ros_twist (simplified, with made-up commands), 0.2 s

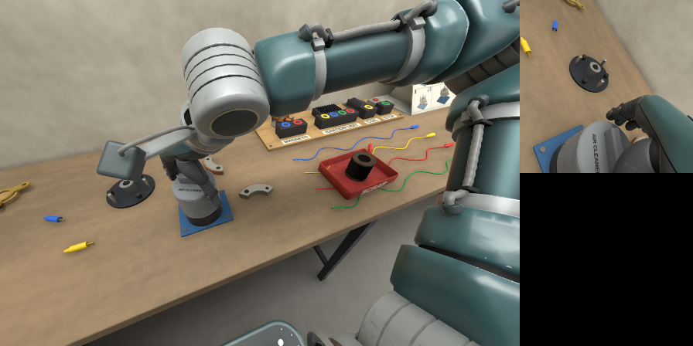R 382 11 93, 1 0 -100, 82 58 0, 96, tips 15 -13 123, 21 104 125, 4 106 126, -13 106 121, -28 105 102. Base. Head -20 45. Camera 129 -31 352, 66 -24 -71, -34 -94 0

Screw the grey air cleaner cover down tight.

twist: {linear: {x: -0.007, y: -0.007, z: -0.004}, angular: {x: 0.00, y: 0.01, z: 1.73}}
gripper: {position: 0.096}
thumb: {thumb_x: 0.000, thumb_y: 0.000, thumb_z: 0.000}
index: {index_x: 0.000, index_y: 0.000, index_z: 0.000}
middle: {middle_x: 0.000, middle_y: 0.000, middle_z: 0.000}
ring: {ring_x: 0.000, ring_y: 0.000, ring_z: 0.000}
little: {little_x: 0.000, little_y: 0.000, little_z: 0.000}
cmd_vel: {linear: {x: 0.000, y: 0.000}, angular: {z: 0.00}}
head: {pan: 0.00, tilt: 0.00}
